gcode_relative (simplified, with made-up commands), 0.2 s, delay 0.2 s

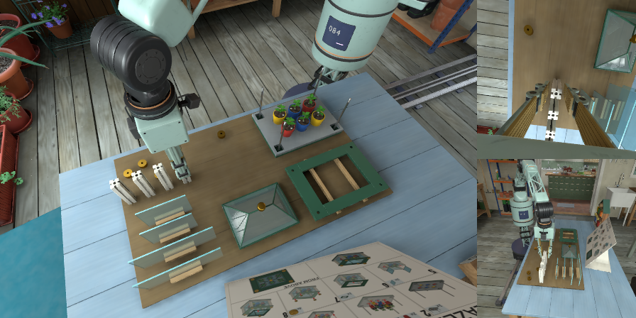R 1054 18 107, 0 0 -100, 43 90 0, 40. Base. Camera 1188 348 680, -38 -34 -86, -66 75 -1

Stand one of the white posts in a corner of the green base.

G91 G1 X0.0 Y0.0 Z0.3 A0.0 B0.0 C0.3 S39.8
